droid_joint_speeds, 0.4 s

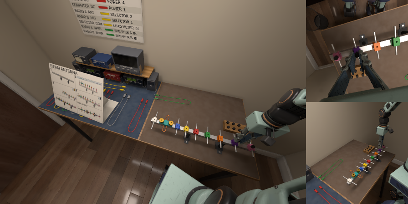R joints 16 11 6 129 -2 40 -24, 376 -63 143, 0 0 -100, -26 96 0, 13. Torso joints 345. Head 33 52. Camera -17 176 675, 52 34 -78, 55 -84 0

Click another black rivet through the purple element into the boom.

[-0.01, 0.10, -0.01, 0.04, -0.02, -0.14, 0.02, 1.00, 0.000, 0.00, 0.00]
